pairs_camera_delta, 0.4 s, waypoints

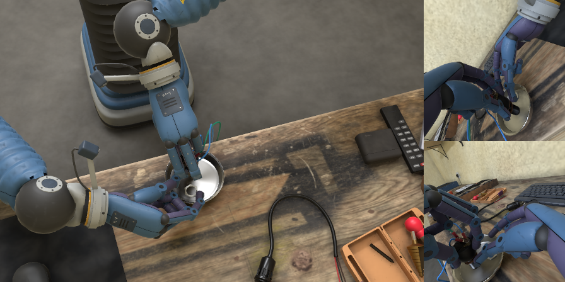R -45 79 754, 61 -33 72, 70 64 -31, 23, tips 16 14 144, 15 70 142, 6 34 81, -9 32 70. L -48 31 755, 20 60 78, -31 -72 63, 28, tips 13 -24 145, 24 -64 142, 5 -69 143, -9 -36 57. Camera 1658, 6 -46 -89

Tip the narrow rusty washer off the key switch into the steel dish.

R: position x=+2 y=-1 z=+3 grip=+1 thumb thumb_x=-1 thumb_y=-1 thumb_z=+0 index index_x=+0 index_y=+0 index_z=+0 middle middle_x=+0 middle_y=+1 middle_z=+0 ring ring_x=+0 ring_y=+0 ring_z=+0 | L: position x=+0 y=+0 z=+0 grip=-15 thumb thumb_x=+3 thumb_y=-33 thumb_z=-3 index index_x=-3 index_y=+16 index_z=-6 middle middle_x=+0 middle_y=+22 middle_z=-10 ring ring_x=+0 ring_y=+0 ring_z=+0
